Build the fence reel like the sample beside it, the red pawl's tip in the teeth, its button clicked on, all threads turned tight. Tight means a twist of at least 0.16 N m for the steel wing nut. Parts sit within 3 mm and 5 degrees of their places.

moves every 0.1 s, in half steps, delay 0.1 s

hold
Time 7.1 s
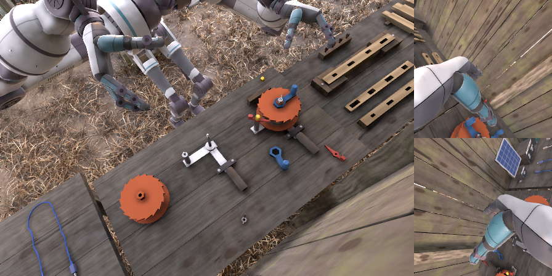C562 R456601345595522476469543415119t521486652i530630654m506630655e317636374 L569660418498532405400500502119t521513652i530370654m506370654e565733538

L500500500
hold
R500502500e499496501 Le496498507
Re496496501 L500502500
Re494492503 Le490494513
Re494492503 Le488494514
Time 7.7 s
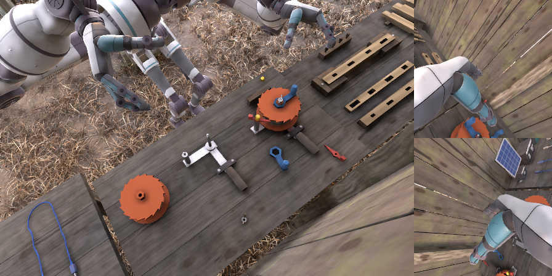C562 R456601345595522476469543415119t521486652i530630654m506630655e316636374 L569660418498532405400500502119t521513652i530370654m506370654e565732539

Re494490503 Le487492515
Re493488504 Le484490518
Re493486504 Le484488521
Re493486504 Le483486522
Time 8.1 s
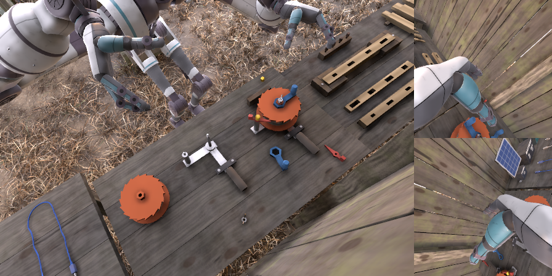C562 R456601345595522476469543415119t521486652i530630654m506630655e315634375 L569660418498532405400500502119t521513652i530370654m506370654e562730542

R500502500e491484506 L500502500e481486521
Re491484506 Le478484524
Re491482506 Le477482525
R500502500e491480506 L500502500e478480526
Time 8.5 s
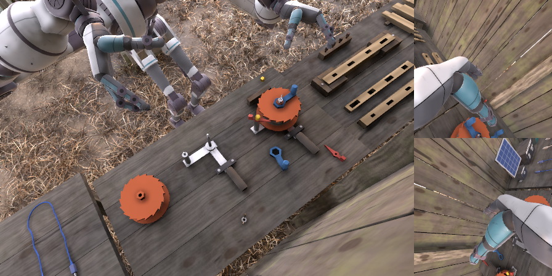C562 R456601345595522476469543415119t521486652i530630654m506630655e313630376 L569660418498532405400500502119t521513652i530370654m506370654e558727547

R500502500e490480507 Le477480525
Re490480507 Le477480525
Re491478506 Le477480525
Re491478506 L501502499e476478524
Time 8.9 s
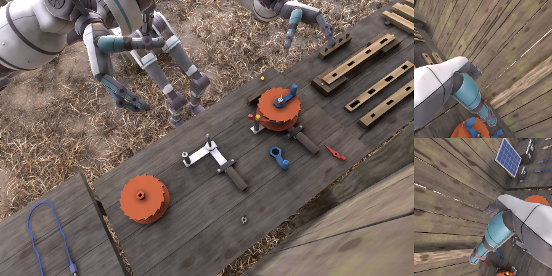C562 R456602345595522476469543415119t521486652i530630654m506630655e311626378 L569660418498532405400500503119t521513652i530370654m506370654e553722552

Re490476507 L500502500e476476524
Re490476507 L500502500e476476524
Re491476506 Le476476524
R500502500e493476507 Le474474522
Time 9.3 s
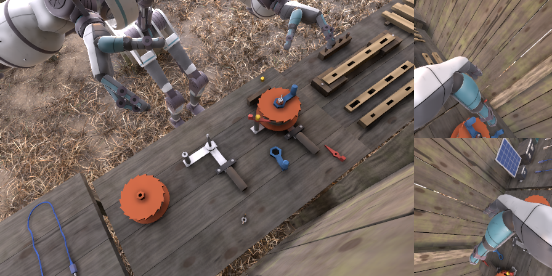C562 R456602345595522476469543415119t521486652i530630654m506630655e309621379 L569660418498532405400500503119t521513652i530370654m506370654e547717558

Re491472508 Le476472524
Re491470508 L500502500e476470524
Re491470508 Le474470522
Re491468508 Le476470521
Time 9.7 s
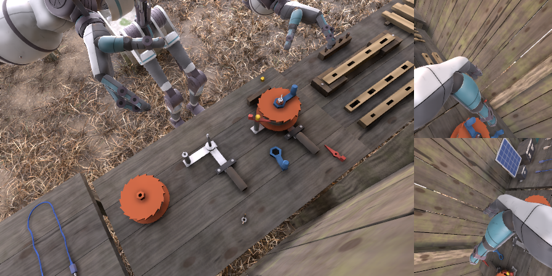C562 R456602345595522476469543415119t521486652i530630654m506630655e307615381 L569660418498532405400500502119t521513652i530370654m506370654e542711563

Re491466508 Le474470519
Re491464508 Le474468519
Re491462508 Le476464518
Re491460508 Le477464519
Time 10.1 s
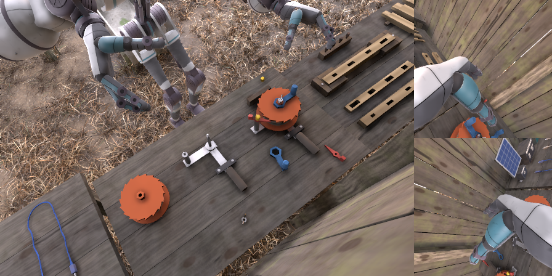C562 R456602345595521476469543415119t521486652i530630654m506630655e305608383 L569660418498532405400500503119t521513652i530370654m506370654e536704567

Re493456510 Le476464518
Re493456510 L500500500e479464515
Re496460507 L500500500e483470511
R500500500e497468506 L500500500e486478508
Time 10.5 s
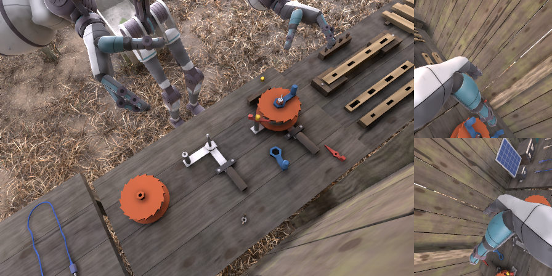C562 R456602345595521476469543415119t521486652i530630654m506630655e303599385 L569660418498532405400500503119t521513652i530370654m506370654e531696571

Re497474503 Le489482505
R499496499e497476503 L500494500e490484504
R499496501e497480503 Le494488503
Re499486501 L500496500
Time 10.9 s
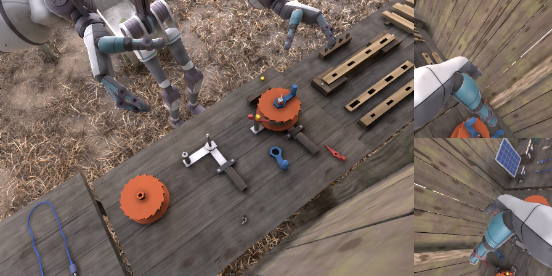C562 R456602344595522476469543415119t521486652i530630654m506630655e302593386 L569660418498532405400500502119t521513652i530370654m506370654e528692573

hold
hold
hold
L500496500
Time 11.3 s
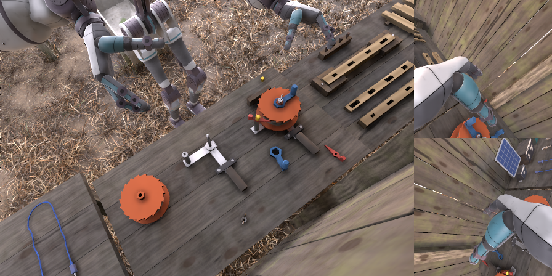C562 R456602345595522476469543415119t521486652i530630654m506630655e302591386 L569660418498532405400500502119t521513652i530370654m506370654e528691573

hold
hold
B501500498
B508500487
B518499470
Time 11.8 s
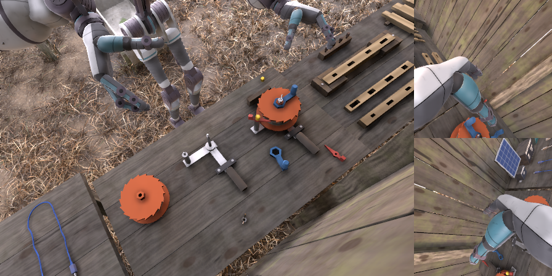C562 R455601345595522476468543416119t521486652i530630654m506630655e302591386 L568660417497532405400500503119t521513652i530370654m506370654e528691573

B526499457
B528499455
B523499464
B512499481
